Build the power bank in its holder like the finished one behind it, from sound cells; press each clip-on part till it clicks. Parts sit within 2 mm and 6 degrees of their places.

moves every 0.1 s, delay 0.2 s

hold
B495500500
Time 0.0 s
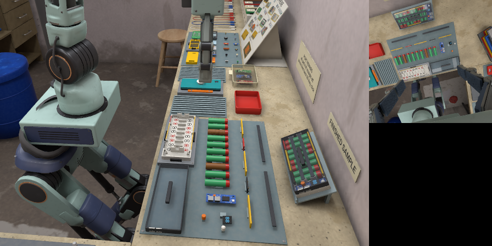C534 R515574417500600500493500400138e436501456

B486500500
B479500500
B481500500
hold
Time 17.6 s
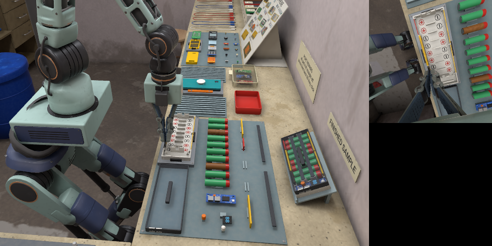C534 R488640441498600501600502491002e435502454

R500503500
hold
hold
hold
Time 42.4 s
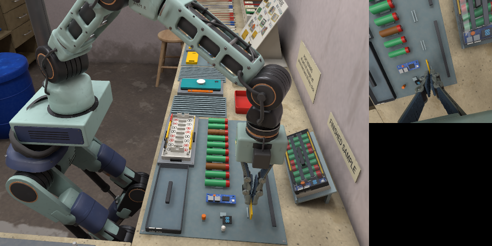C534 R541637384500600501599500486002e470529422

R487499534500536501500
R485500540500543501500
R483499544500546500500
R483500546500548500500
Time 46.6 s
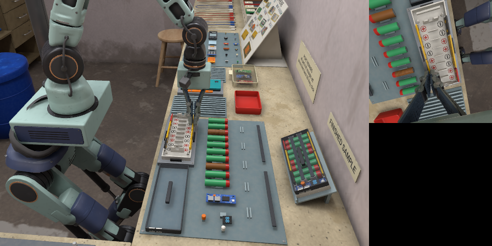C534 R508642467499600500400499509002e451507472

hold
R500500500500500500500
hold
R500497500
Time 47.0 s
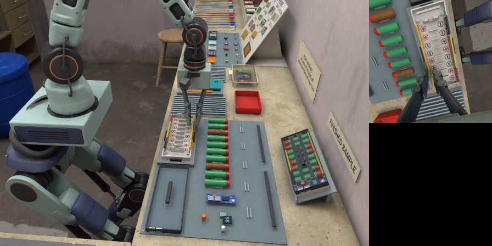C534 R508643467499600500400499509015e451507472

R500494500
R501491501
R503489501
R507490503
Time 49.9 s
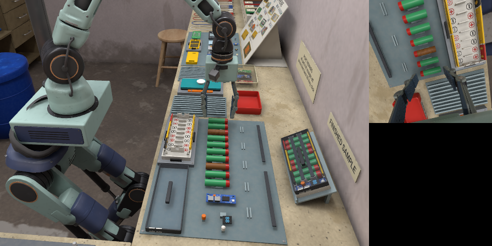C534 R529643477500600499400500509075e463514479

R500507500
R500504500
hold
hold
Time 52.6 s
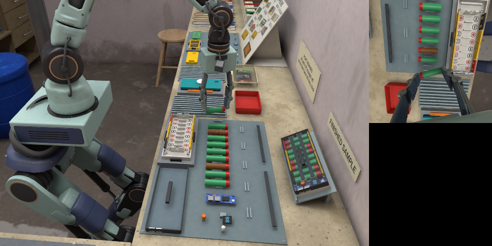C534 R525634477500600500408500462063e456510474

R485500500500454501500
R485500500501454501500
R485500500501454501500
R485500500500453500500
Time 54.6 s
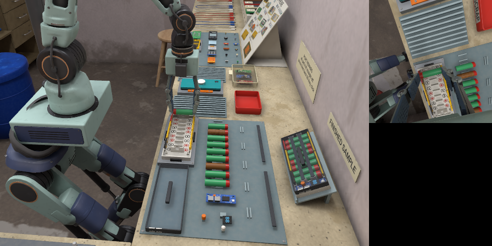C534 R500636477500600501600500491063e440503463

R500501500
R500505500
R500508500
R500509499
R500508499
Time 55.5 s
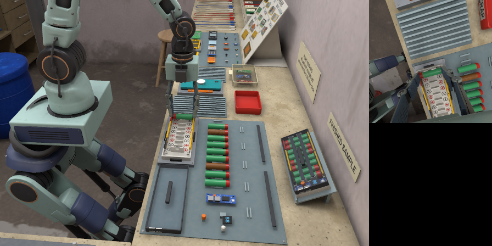C534 R500641476500600501600500491063e444504463

hold
R500502500500500500511
hold
hold
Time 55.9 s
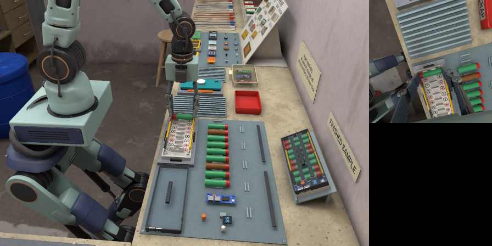C534 R500641476500600501600500491068e444504463

hold
R500500500
R500497500
R501494500
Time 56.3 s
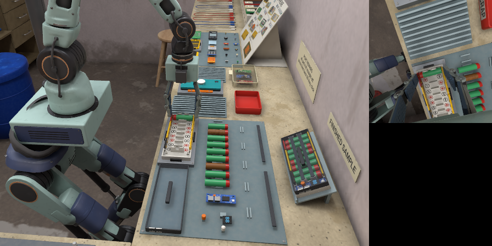C534 R500641476500600501600500491075e444504463

R504491499
R508491498
R517495496
R525499493
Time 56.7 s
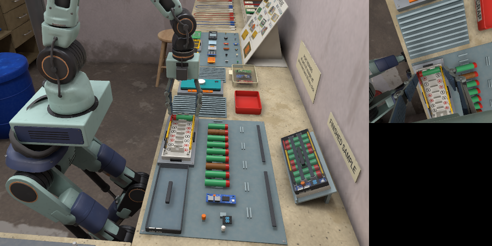C534 R503637476500600501600500491075e443504463

R534501490
R538501489e528511499
R537504490
R534507492
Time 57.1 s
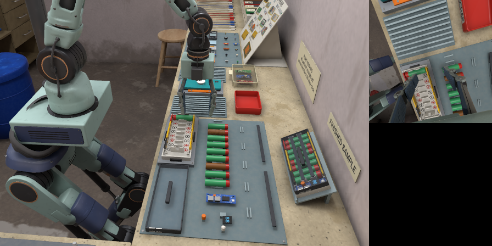C534 R518638472499600501600501491075e453507462

R527508493
R518507495
R509505497
R504503499
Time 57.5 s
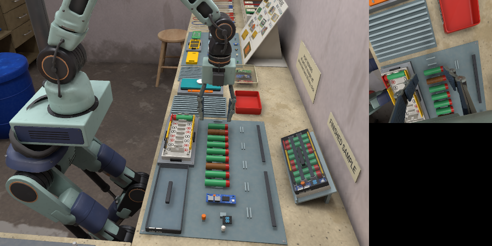C534 R528641470499600501600501491075e463512461

hold
R500501500
hold
hold
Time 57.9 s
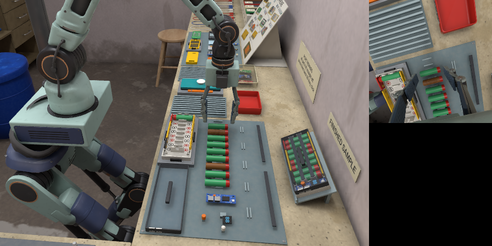C534 R529642469500600501600500491075e464513460

hold
R500503500
R499506500
R499508500
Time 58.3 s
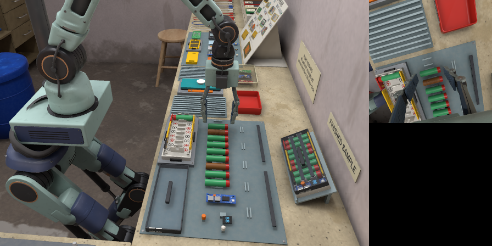C534 R529642469500600501600500491075e464513460

R500507500
R500504500
R500502500
hold
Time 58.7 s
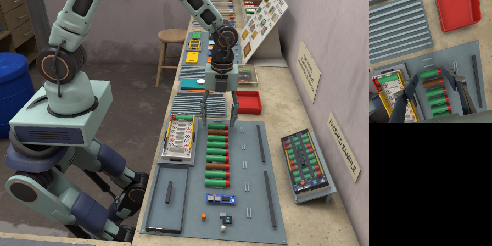C534 R529645469500600501600500491075e466514460

hold
hold
R500500500500499500460
R500500500500499500460
R500500500500500500460
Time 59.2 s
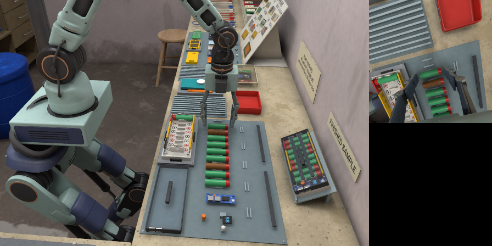C534 R529645469500600501600500492074e466514460

R500500500500500500460
R500500500500500500490
R500500500500500500490
R500497500500500500490
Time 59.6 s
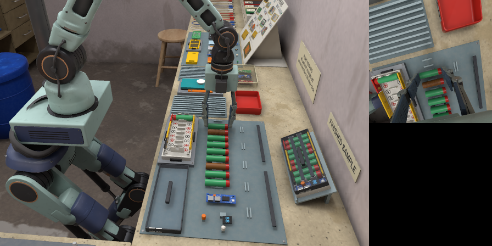C534 R529645469500600501600500492064e466514460

R500492500
R500486500500501500500
R500482500
R499481500500504501500
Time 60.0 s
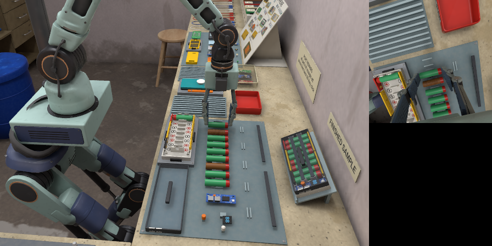C534 R529641469500600501600500491063e464513460

R497483500500510501500
R494488501500517500500
R492494501499525500500
R489499500499533501500
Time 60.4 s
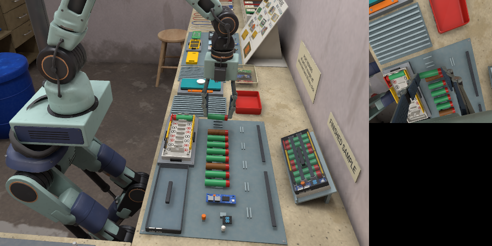C534 R527635469500600501597500476063e459510461

R488500501500539500500
R486500502500543500500
R485500501499546500500
R485500501499546501500
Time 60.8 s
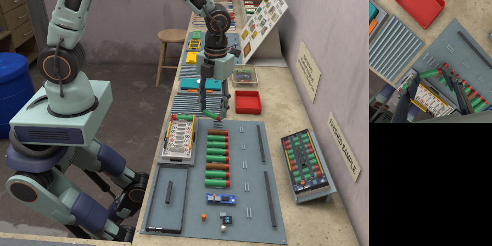C534 R521634470500600500562500422063e454508464

R485500501500546501500
R485500501500547500500
R485500502500547500500
R485500502500546500500
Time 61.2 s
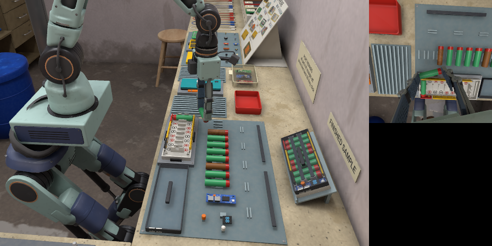C534 R514635470500600500496500400063e450506467

R485500501499547500500
R485500501499547500500
R485500501500547500500
R485500501500546500500
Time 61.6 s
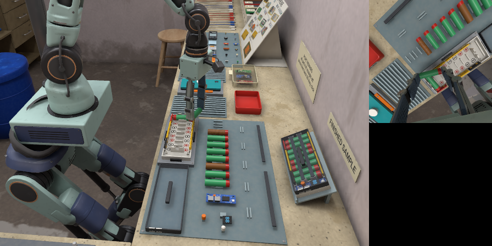C534 R509635470500600499438499422063e444504469

R486499501500544500500
R487500501500541500500
R489502501499535500500
R492503501499526500500
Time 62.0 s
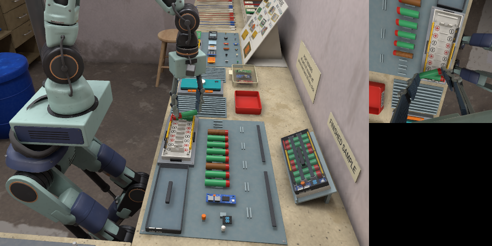C534 R502634471500600500403500478063e439503469

R494504501500518500500
R496503500500511500500
R499502500500505500500
R500501500
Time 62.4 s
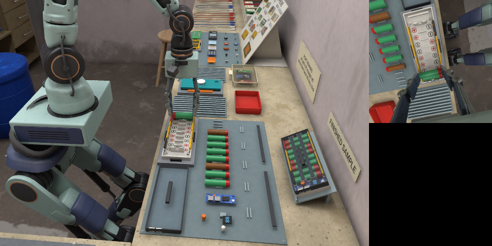C534 R499636471500600499400500507063e439503469

hold
hold
hold
R500504500
R500508500500500499500
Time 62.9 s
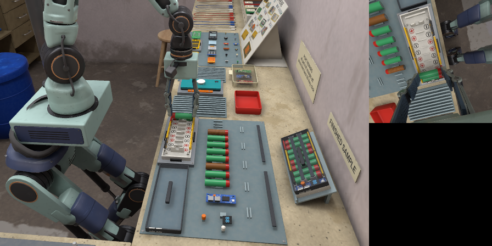C534 R499637471500600499400500509063e439503470

R500509500
R499508500
R500506500
R500504500
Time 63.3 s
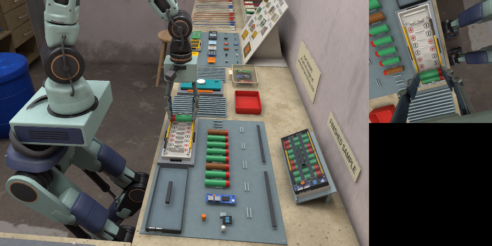C534 R499640471501600499400501509063e441504471

hold
hold
hold
R500501500500500500511
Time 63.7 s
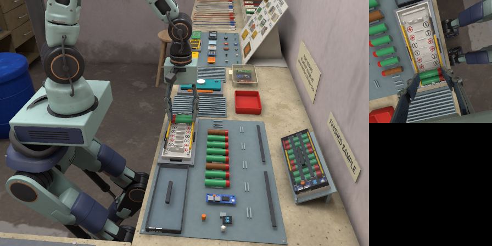C534 R499641471500600499400500509063e442504471

hold
hold
hold
R500498500
R500495500
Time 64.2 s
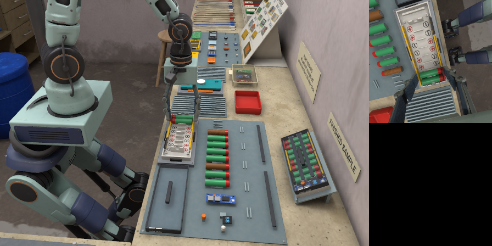C534 R499641471500600499400500509075e442504471

R503493498
R506492495
R512494491
R521497486
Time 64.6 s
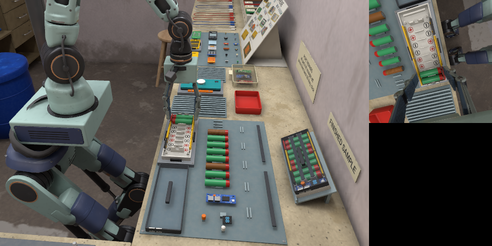C534 R500639470500600499400501509075e441503470

R529499482
R535500477
R536502476
R534505477
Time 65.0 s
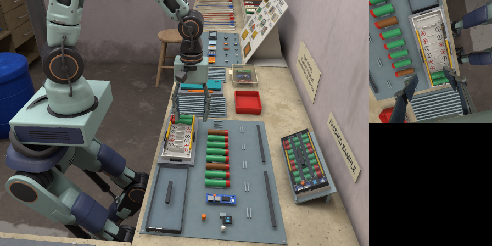C534 R513637462500600499400500509075e450507470

R529507480
R521508486e521511501
R513507492e513508502
R507505496
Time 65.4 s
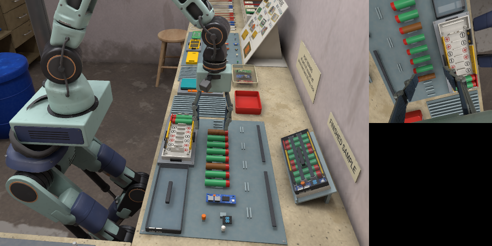C534 R525640454500600500400500509075e462512470

R502503498
hold
hold
hold
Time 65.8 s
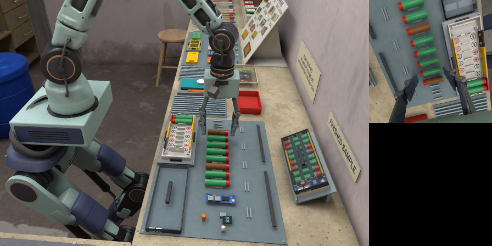C534 R527642453500600499400500509075e464513470

hold
hold
hold
R500503500
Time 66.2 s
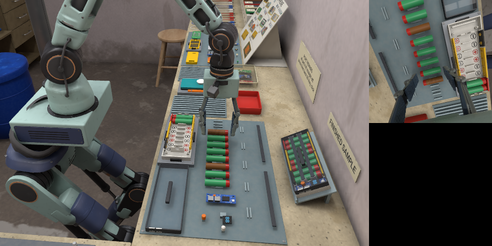C534 R527642453500600499400500509075e464513470

R501507500
R501508500
R500506500
R500504500
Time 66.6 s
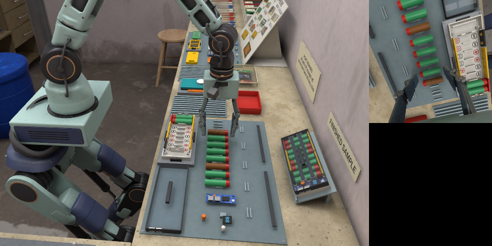C534 R527644453500600499400500509075e465514470

R500502500
R500501500
hold
hold
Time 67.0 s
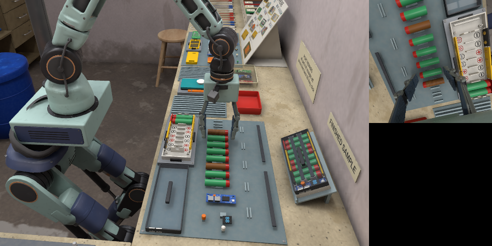C534 R527645453500600499400500509075e466515470

R500500500500500500460
R500500500500500500460
R500500500500500500460
R500500500500500500460
R500500500500500500490
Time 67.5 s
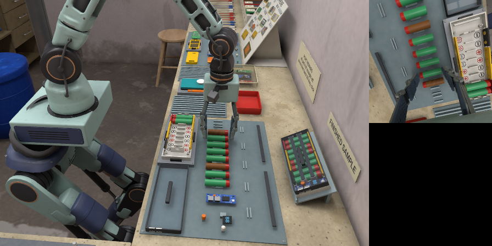C534 R527645453500600499400500509064e466515470

R500500500500500500490
R500497500500500500490
R500493500
R499487500
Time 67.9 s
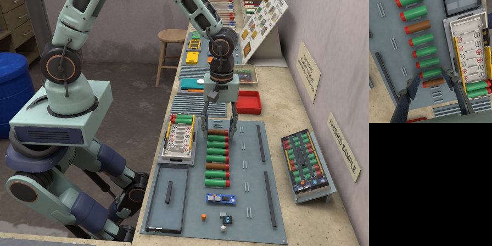C534 R527644453500600499400500509063e465515470

R499481500
R496479502
R491482505
R483488508
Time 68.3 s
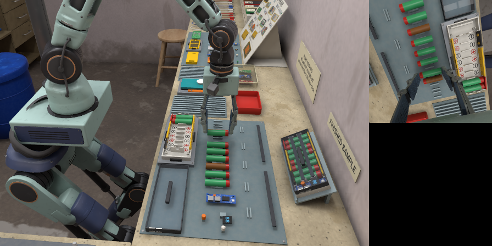C534 R527638453501600499400501509063e460512470

R475494511
R469498514
R465500517
R464501517
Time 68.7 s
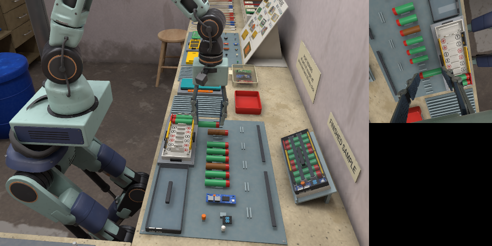C534 R514634459501600499400501509063e450507470

R468502515
R473503512
R482504509
R489503505
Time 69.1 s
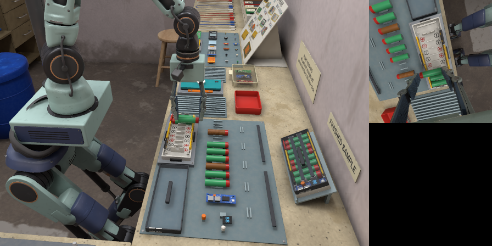C534 R502635464501600499400501509063e439503468

R495502502
hold
hold
hold
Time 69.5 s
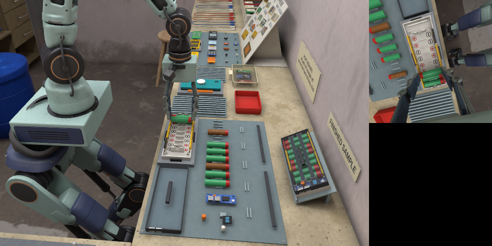C534 R499636465500600499400501509063e438503468

hold
R500504500
R500508500
R500509500
R500508500
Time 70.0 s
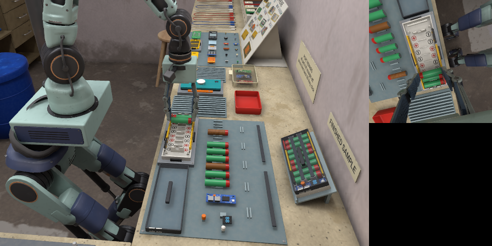C534 R499638465500600499400500509063e439503469

R500506500
R500503500
R500501500
hold
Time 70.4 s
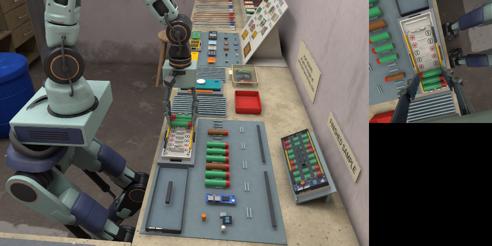C534 R499641465500600499400500509063e442504470

hold
R500500500500500500511
hold
hold
hold
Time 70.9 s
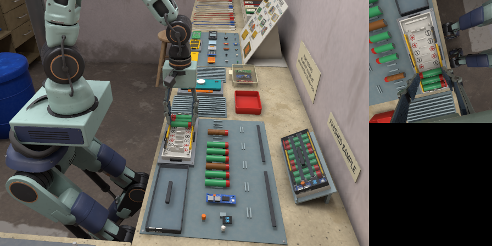C534 R499641465500600499400500509075e442504470

hold
R501497500
R502494499
R505493496
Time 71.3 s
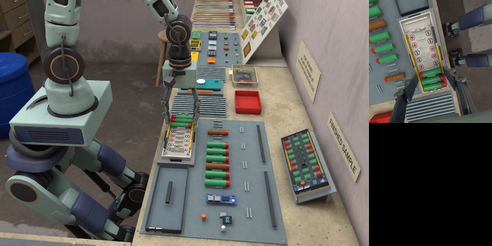C534 R499640465500600499400500509075e441504470

R509493493
R517496487
R525499480
R532500475
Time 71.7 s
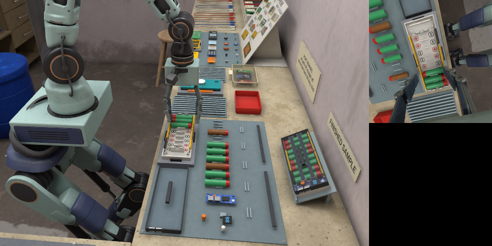C534 R502638463501600499400501509075e443504469

R535500473
R535503473
R531507477
R524508482
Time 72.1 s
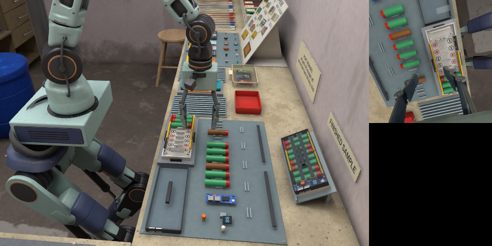C534 R517638452500600500400500509075e456509468

R516508487
R509506493
R504504497
hold
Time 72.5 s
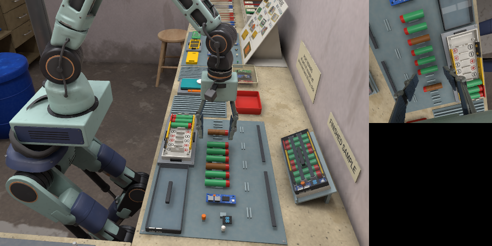C534 R526641445500600500400500509075e464513467

hold
hold
R500503501
R500507500
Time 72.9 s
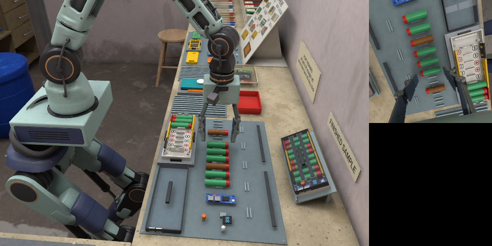C534 R527642445500600499400500509075e464514467

R500508500
R500507500
R500504500
R500502500
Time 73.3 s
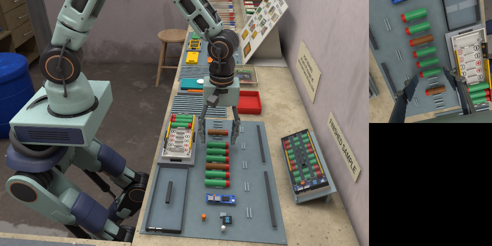C534 R527644445500600499400500509075e466515467

hold
hold
hold
R500500500500501500460
R500500500500501500460
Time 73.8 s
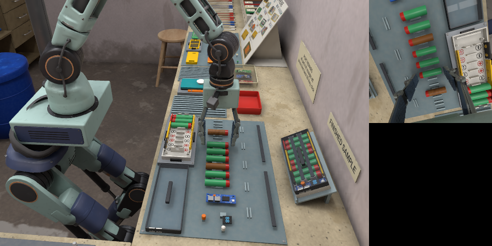C534 R527645445500600499400501509075e466515467

R500500500500500500460
R500500500500500500460
R500500500500500500490
R500500500500500500490
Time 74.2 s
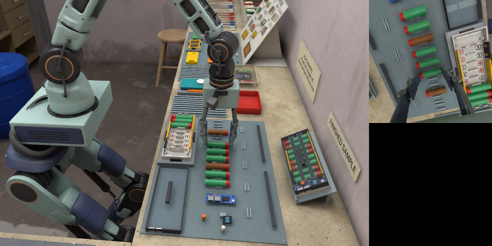C534 R527645445500600499400501509064e466515467

R500498500500500500490
R500493500
R500486500
R499481500
